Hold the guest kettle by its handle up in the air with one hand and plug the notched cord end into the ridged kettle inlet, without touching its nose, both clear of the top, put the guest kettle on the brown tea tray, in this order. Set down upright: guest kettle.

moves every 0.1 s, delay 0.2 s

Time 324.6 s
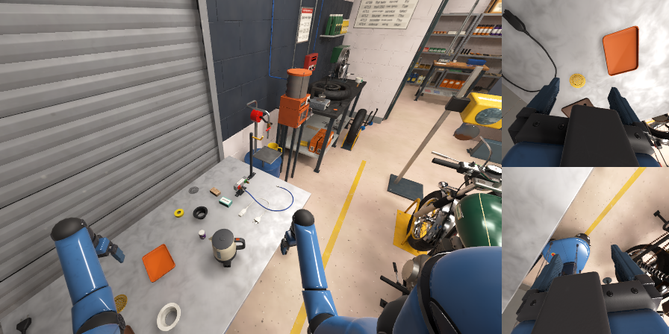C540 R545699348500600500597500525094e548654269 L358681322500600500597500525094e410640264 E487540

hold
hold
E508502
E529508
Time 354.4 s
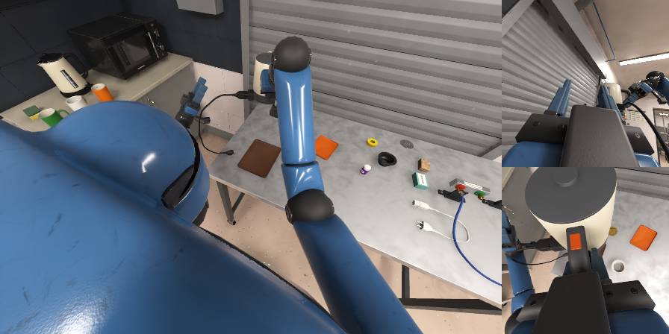C555 R513583388494576565600502508025e530590290 L449592423558422522525491404053e444625337 E543554

hold
hold
hold
hold
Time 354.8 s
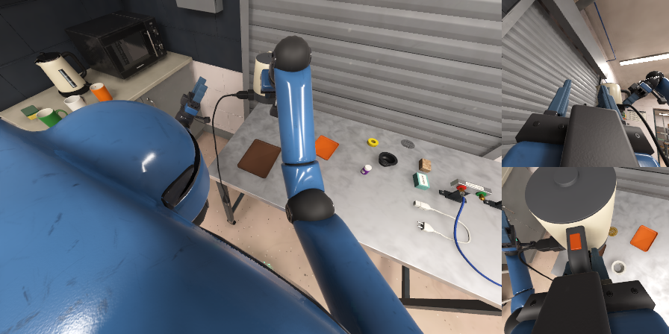C555 R513583388494576565600502508025e530590289 L449592423558422523525491404053e444625336 E543554

hold
hold
hold
hold
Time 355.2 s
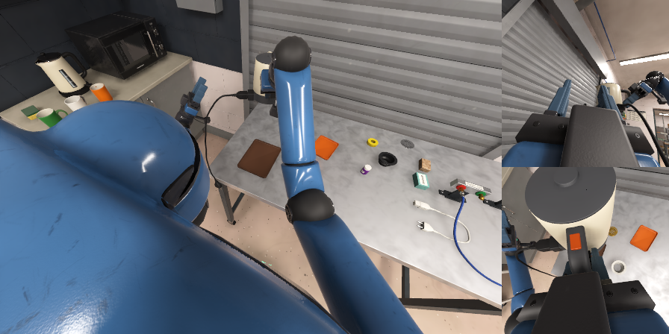C555 R513583388494576565600502508025e530590289 L449592422558422523525491404053e444625336 E543554

hold
hold
R500498499
hold
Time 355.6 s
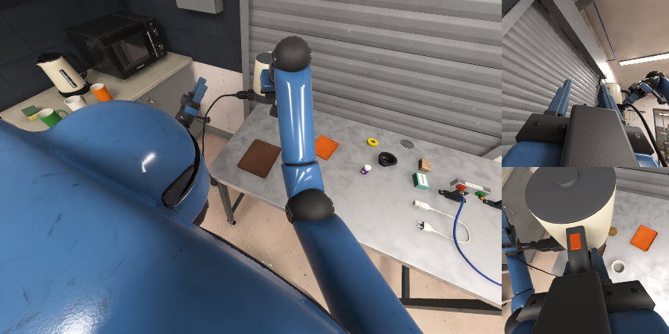C555 R513583388494576565600502508025e530590290 L449592423558422523525491404053e444625336 E543554

hold
hold
hold
R501486499 L488498498500497501500
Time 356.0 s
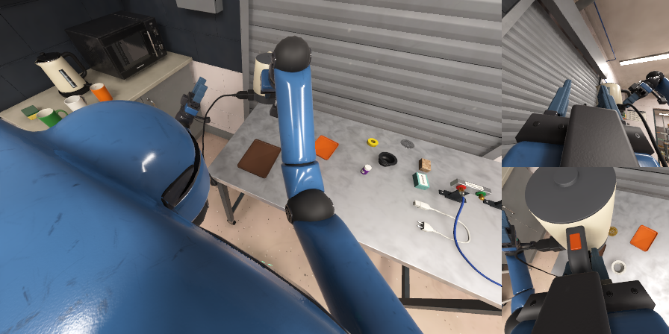C555 R513583387494576565600502508025e530590289 L449592423558422523525491404053e444625336 E543554

R503474500502500500500 L475498497500495501500
R504466501 L466497494500493501500
R504465501502500500500 L462497493500492502500
R507465501 L461497492500492502500
